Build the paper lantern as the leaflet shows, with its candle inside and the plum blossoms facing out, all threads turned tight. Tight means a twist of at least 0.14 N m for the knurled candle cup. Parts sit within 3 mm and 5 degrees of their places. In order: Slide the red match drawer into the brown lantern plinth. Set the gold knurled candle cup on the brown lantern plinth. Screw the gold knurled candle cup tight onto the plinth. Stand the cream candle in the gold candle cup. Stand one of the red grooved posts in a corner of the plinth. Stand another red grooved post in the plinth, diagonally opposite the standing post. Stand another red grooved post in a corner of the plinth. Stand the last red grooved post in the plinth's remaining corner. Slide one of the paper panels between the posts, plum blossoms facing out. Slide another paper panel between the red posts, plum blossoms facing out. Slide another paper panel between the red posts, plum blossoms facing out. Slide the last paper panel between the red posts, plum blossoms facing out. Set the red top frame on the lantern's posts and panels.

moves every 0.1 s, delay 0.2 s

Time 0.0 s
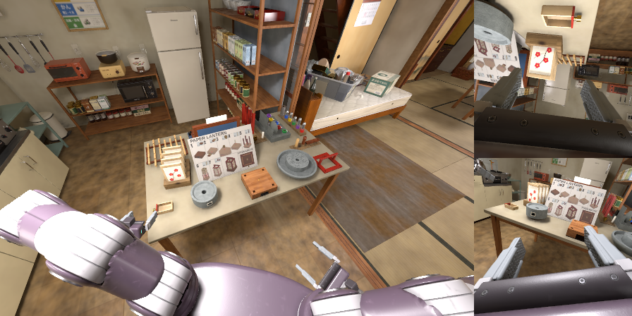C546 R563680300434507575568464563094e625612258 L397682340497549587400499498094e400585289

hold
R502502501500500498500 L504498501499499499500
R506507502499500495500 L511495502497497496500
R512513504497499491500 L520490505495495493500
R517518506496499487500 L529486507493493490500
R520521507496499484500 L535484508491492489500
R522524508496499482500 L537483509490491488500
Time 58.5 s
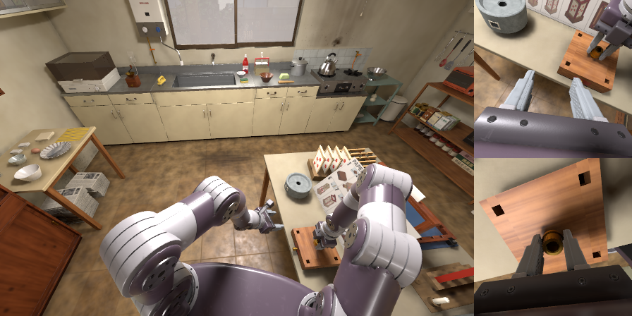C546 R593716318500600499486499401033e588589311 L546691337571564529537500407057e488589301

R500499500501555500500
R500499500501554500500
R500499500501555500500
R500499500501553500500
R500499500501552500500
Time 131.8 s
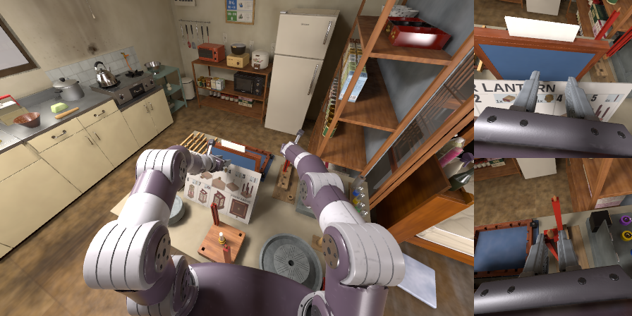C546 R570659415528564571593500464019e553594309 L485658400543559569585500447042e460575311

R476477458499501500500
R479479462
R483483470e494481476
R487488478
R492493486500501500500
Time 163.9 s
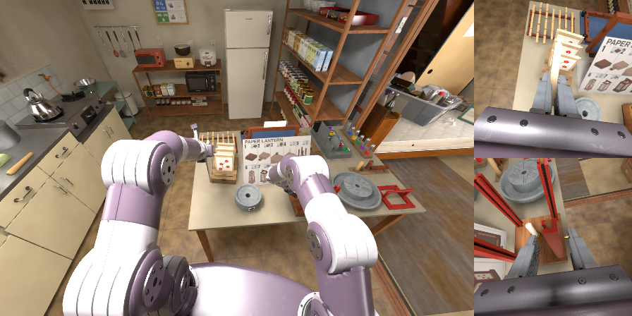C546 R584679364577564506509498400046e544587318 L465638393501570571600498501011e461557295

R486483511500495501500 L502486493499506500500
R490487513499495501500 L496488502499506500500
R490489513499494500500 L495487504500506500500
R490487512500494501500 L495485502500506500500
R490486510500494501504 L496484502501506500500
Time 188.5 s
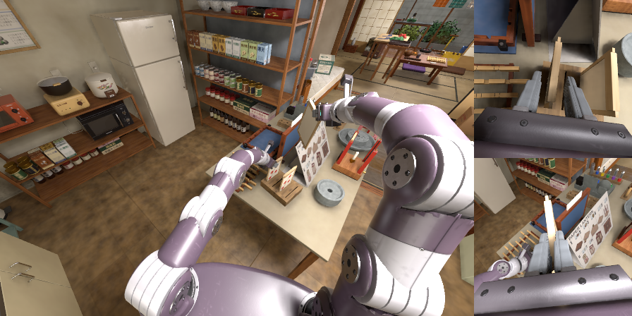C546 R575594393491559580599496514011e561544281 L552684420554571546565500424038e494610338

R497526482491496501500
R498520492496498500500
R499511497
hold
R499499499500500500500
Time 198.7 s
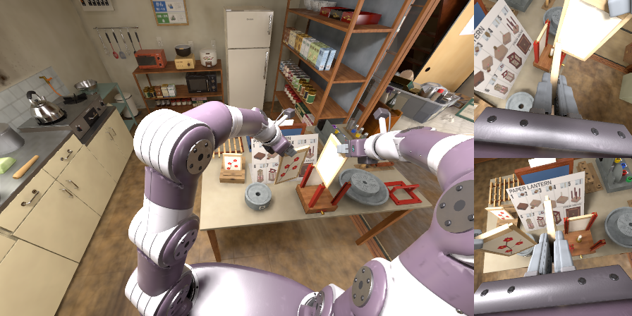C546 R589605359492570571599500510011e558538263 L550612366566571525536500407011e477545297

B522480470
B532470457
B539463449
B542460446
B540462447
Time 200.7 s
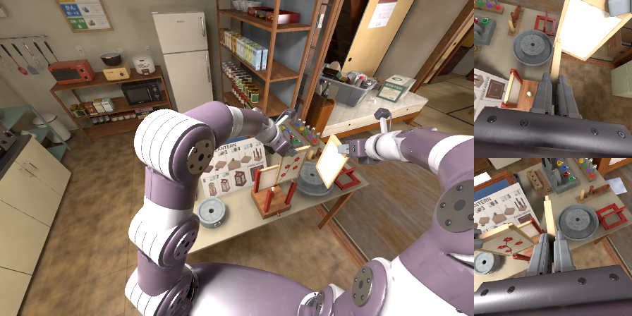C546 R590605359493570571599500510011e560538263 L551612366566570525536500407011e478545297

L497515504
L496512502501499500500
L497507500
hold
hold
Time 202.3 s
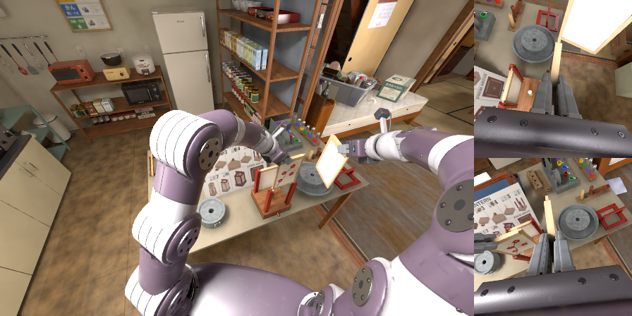C546 R590605359493570571599500510011e560538263 L550624367566570526536501407011e481548302

L499504499
hold
hold
L499507499500500500505
L499517499
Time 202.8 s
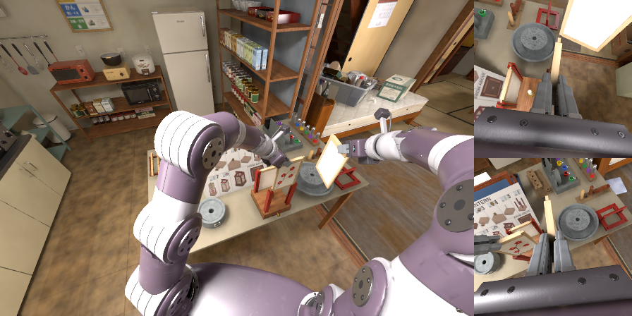C546 R590605359493570571599500510011e560538263 L550627367566570526536501407011e481549303

L499528499500500499500
L499535499
L499538500
L499540499
L498541499
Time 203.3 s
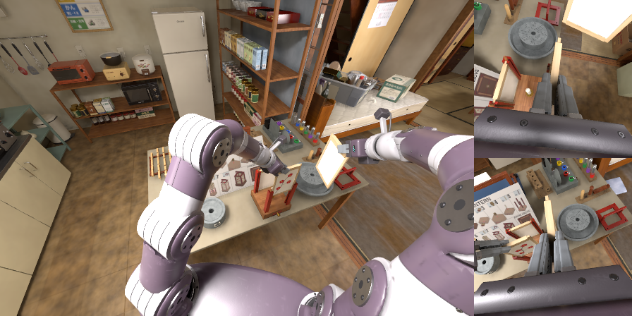C546 R590605359493570571599500510011e560538263 L551641368566570526536500407012e484553307

L498541499
L499538499
L499536499
L499530499
L499522499
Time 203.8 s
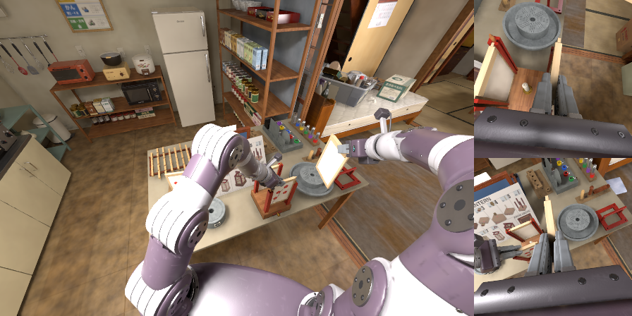C546 R590605359493570571599500510011e560538263 L551662368566570526536500407012e490565317

L499516499
L499513498
L499507499
L499502499
hold
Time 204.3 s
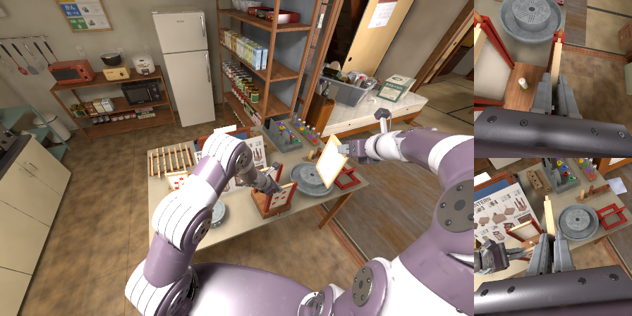C546 R590605359493570571599500510011e560538263 L550673368566570526536500407012e493573321

hold
L499499499500500500527
hold
hold
hold
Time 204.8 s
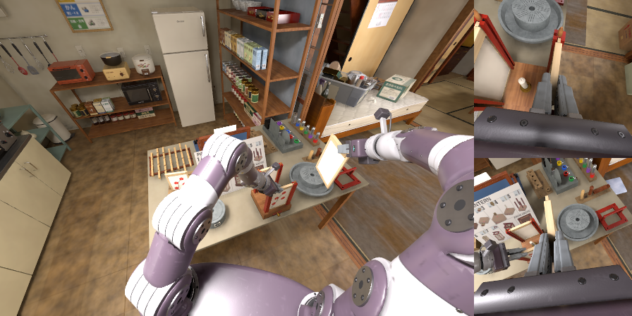C546 R590605359493570571599500510011e560538263 L550674368566570526536500407026e493574322

R494500502500499500500 L497496498
R486502507500497500500 L493491497
R475505513500495500500 L488483495
R465507519500493500500 L485477494
R457509523500491500500 L485472494
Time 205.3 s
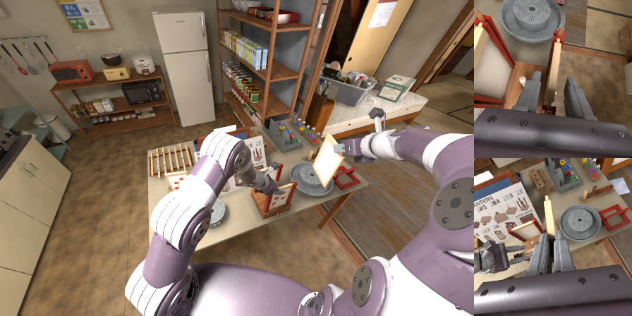C546 R586606361491571570599500513011e560538264 L549671367566570526536500407039e492572321

R453510526500490501500 L488471495
R453510526500490501500 L492474496500500500527
R457509524500491501500 L496480498
R464507519500492501500 L498487499
R474505513500494501500 L499494499
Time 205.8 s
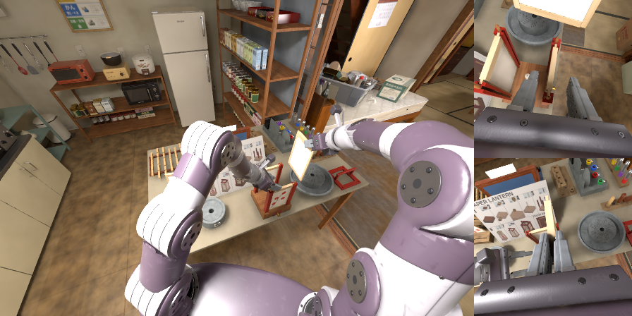C546 R565612374479572567596501529011e559541273 L543658365566570527537501407062e486561315

R484502508501497500500
R493500503501499500500
hold
hold
hold
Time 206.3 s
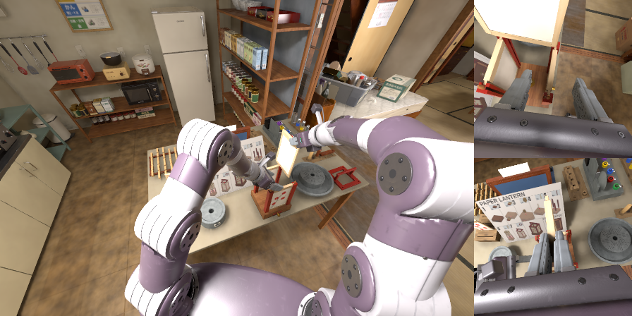C546 R555614380475571565594501535011e558543280 L543656365566570526536501407066e485559313

hold
hold
L500499499
R500499499
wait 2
R499499499
R500500500
R505503501
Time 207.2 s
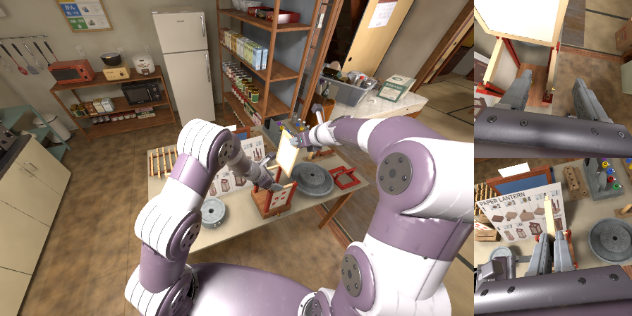C546 R555614380474571565594501535011e558543280 L543656365566570526536501407066e485559313

R511506503
R516510505
R519512506500499499500
R517511505
R512507504
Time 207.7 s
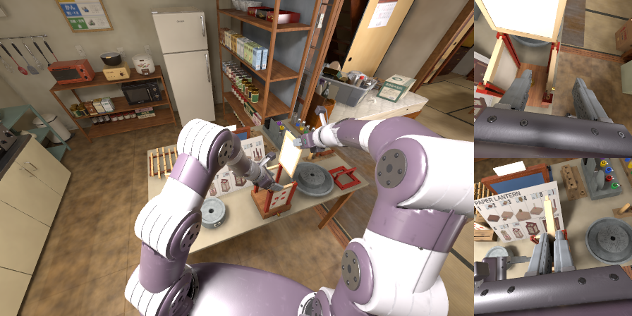C546 R561617382474571565593501536011e560545283 L543656365566570526536501407066e485559313

R505503501 L499499499
hold
hold
hold
R499503500
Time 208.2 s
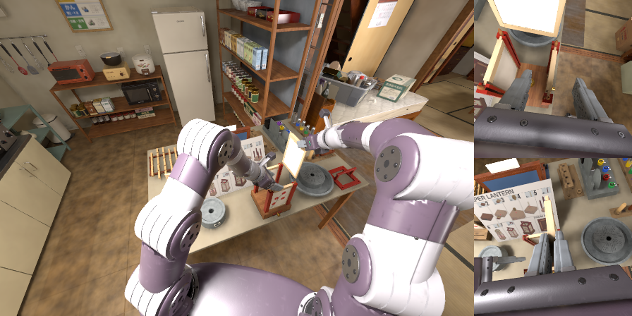C546 R565620384474572565593501536011e563547286 L543656365566570526536501407066e485559313

R499507501
R499507501
R499505500
R499507499
R499510499
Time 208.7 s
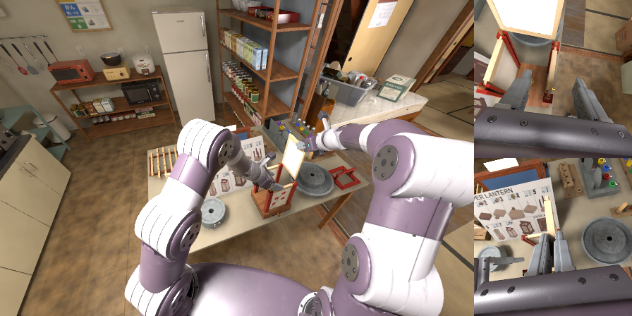C546 R565623384474572565593501536011e563548288 L543656365566570526536501407066e485559313

R499510499
R499507499
R499507499
R499507498
R499504498
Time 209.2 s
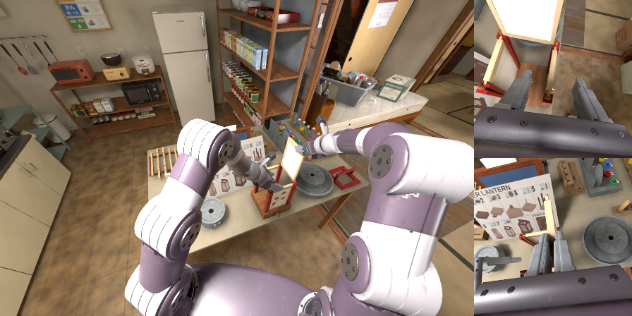C546 R565628384474572565593501536011e563549289 L543656365566570526536501407066e485559313

hold
R499499499
hold
R499500499500500500505
R499508499
R499517499
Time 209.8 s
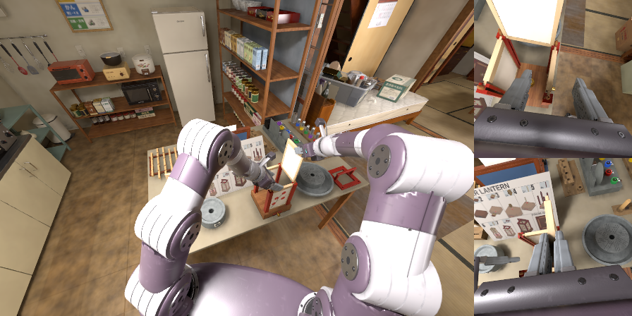C546 R565630384474572565593501536011e564550290 L543656365566570526536501407066e485559313

R499527499
R500534499
R500539499
R500540498
R499541498
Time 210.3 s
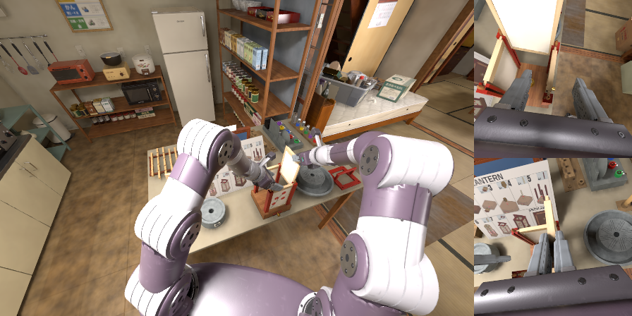C546 R565643384474572565593501536011e565554295 L543656365566570526536501407066e485559313

R499541498
R499539498500501500500
R499537498
R499529499
R499523499
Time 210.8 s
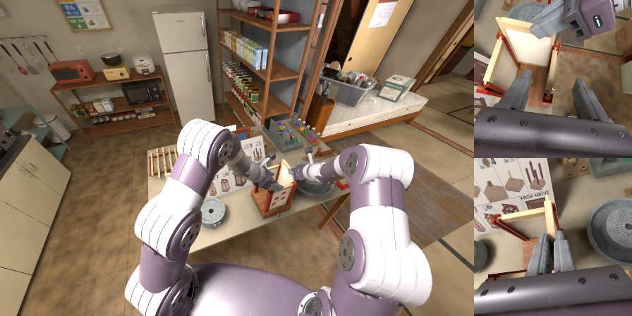C546 R565665384475572565593501536011e568567304 L543656365566570526536501407066e485559313

R499517499
R499514498
hold
R499503498
hold
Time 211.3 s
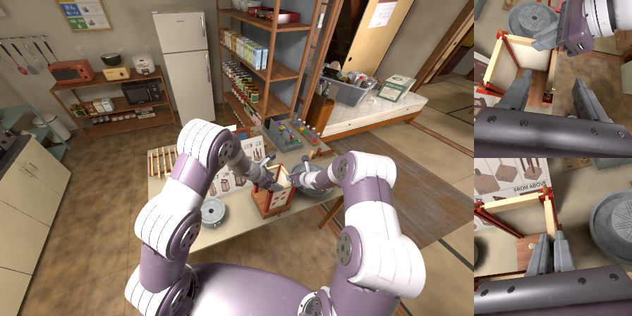C546 R565675384475571565593501535011e569576309 L543656365566570526536501407066e485559313

hold
R500503498500500500527
hold
hold
hold
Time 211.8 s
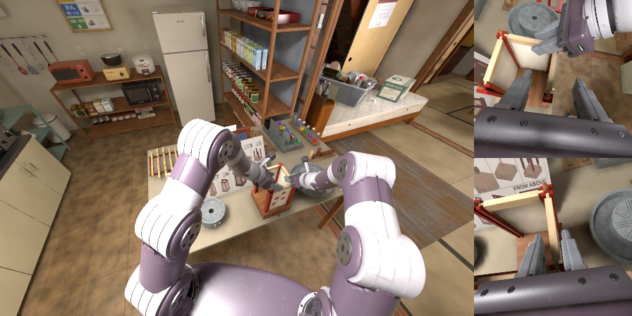C546 R565676383475572565594500535038e569576309 L543656365566570526536501407066e485559313

R499497498
R500492495
R502486491
R503477488500498500500
R502471491500496500503
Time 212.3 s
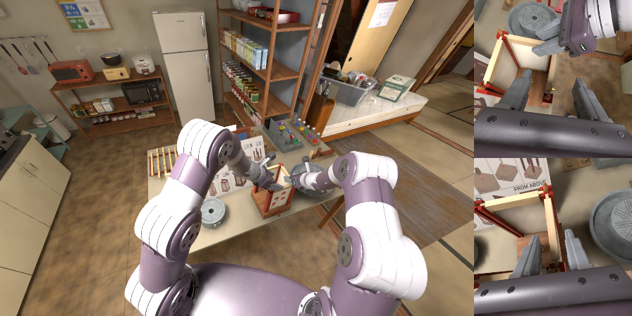C546 R565674382475571565594500535038e569575308 L543656365566570526536501407066e485559313

R495471507500492500500
R487474525500488500507
R482479536500485500500
R482481538500485500500
R484483533501487500500
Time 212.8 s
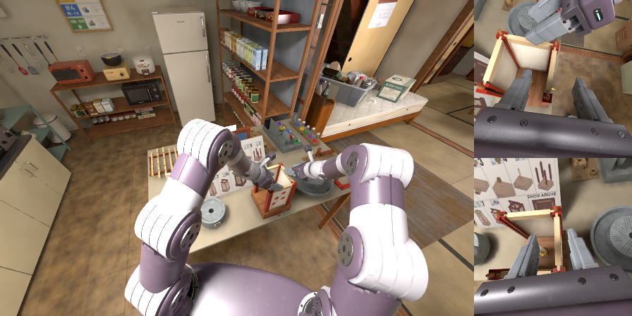C546 R563661387466571561588500548046e569568306 L543656365566570526536501407066e485559314

R486485526501489500500
R489488519501492500500
R493492514501494500500
R496495508
hold
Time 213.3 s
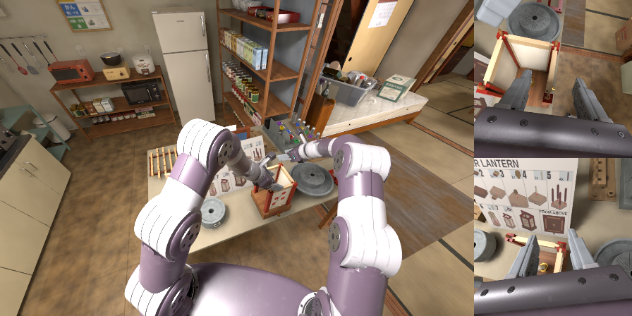C546 R556654402454571553576500565046e568574314 L543656365566570526536501407066e485559313

hold
hold
B500499502
B501497508
B503493518
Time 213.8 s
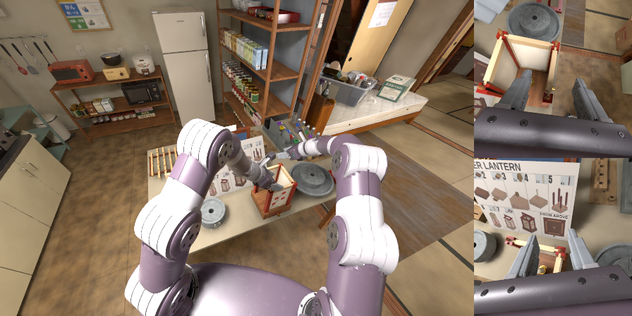C546 R555653403453571553575500566046e568575315 L543656365566570526536501407066e485559313

B505489528
B506486537
B507483546
B508480554
B510477561
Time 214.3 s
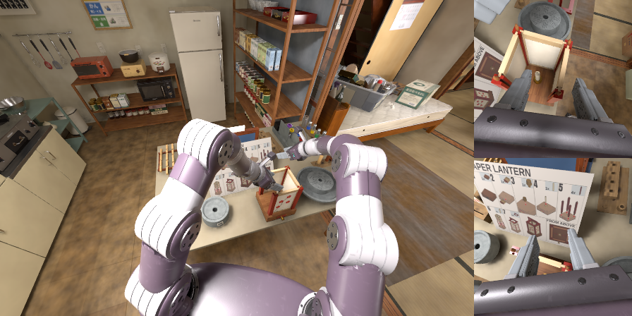C546 R555654403453571553575500566046e569575314 L543656365566570526536501407066e485559313

B511475567
B512473572
B513471577
B514470581
B514469583
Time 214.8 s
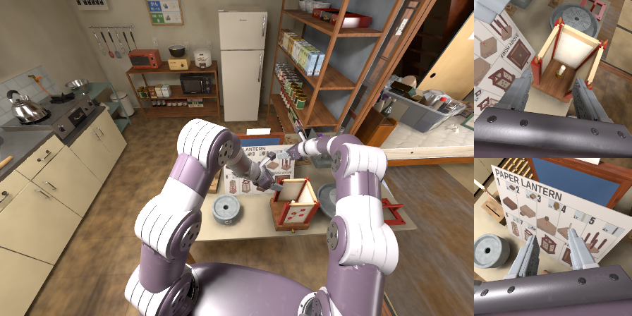C546 R555654404453571553575500566046e569575313 L543656365566570526536501407066e485559313

B514469583
B514469583
B514470582
B513471579
B513472575
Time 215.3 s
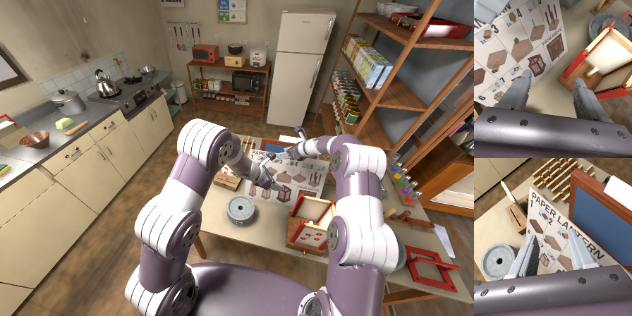C546 R555654403453571553575500566046e568575313 L543656365566570526536501407066e485559313

B512474571
B511476565
L499499499 B509478559
B508480552
B507484543
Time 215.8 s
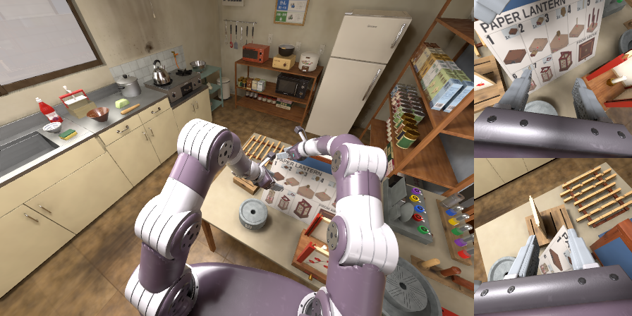C546 R555654403453571553575500566046e568575313 L543656365566570526536501407066e485559313

B505487534
B504491525
B502494515
B501498506
hold
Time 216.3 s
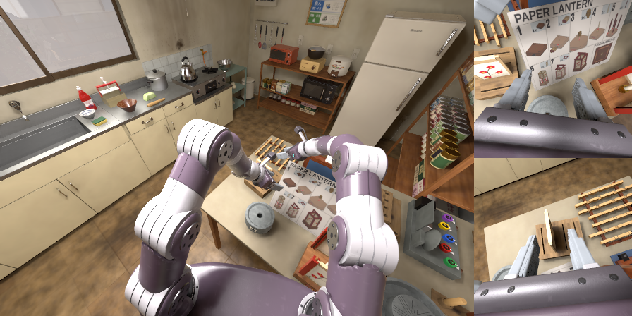C546 R555654403453571553575500566046e568575314 L543656365566570526536501407066e484559313

hold
hold
hold
R499501499500500500497
R497508500
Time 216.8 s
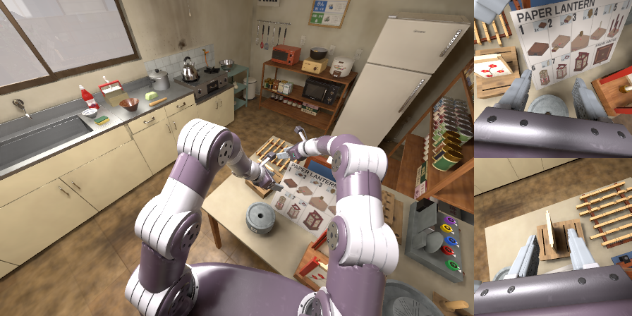C546 R555654403453571553575500566046e568575315 L543656365566570526536501407066e485559313

R493518501500500500494
R490528502
R488536503
R487540503500499500500
R486541503
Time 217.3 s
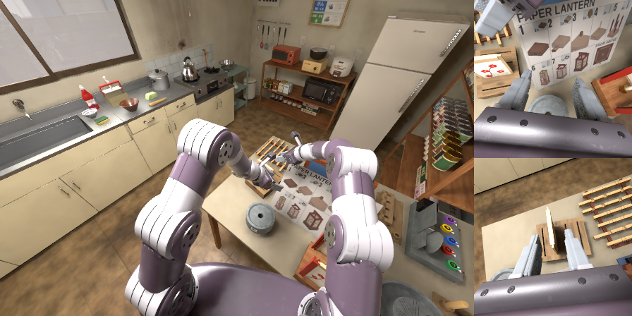C546 R552663404453571553575500566038e567580318 L543656365566570526536501407066e485559313

R486537506500500500500
R486531509
R487523510
R490515508
R495506505
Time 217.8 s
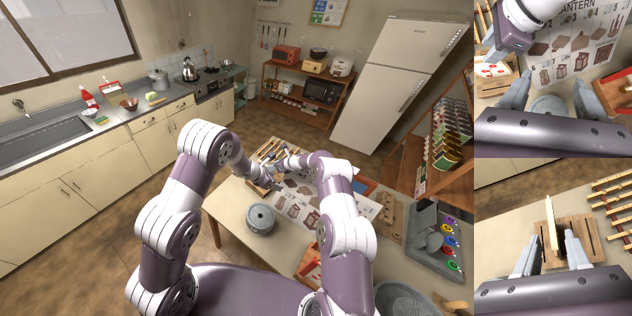C546 R545683408453571551574501567038e565595324 L543656365566570526536501407066e485559313

R498501501
hold
hold
R497501502
R496504504500500500462
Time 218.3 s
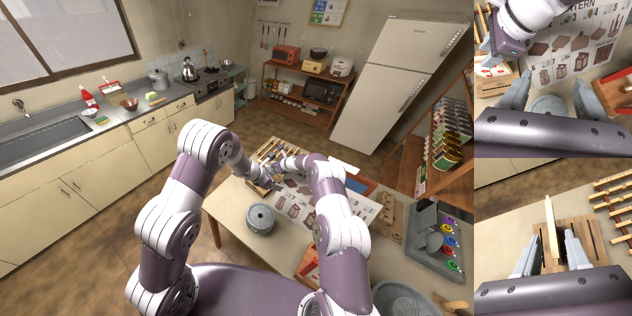C546 R544686410453571552575501567038e563600326 L543656365566570526536501407066e485559313

R497503502
R499501500
hold
hold
hold
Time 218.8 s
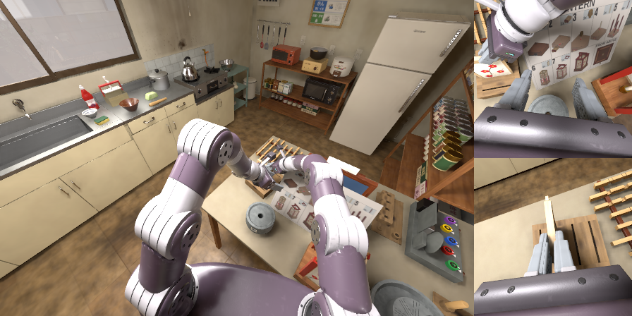C546 R543687411453571552574501567011e563603326 L543656365566570526536501407066e485559313

R499497499
R499489499
R500479499
R500470499
R500465499 L499499500500500500497
R500459498 L496500508500498500500
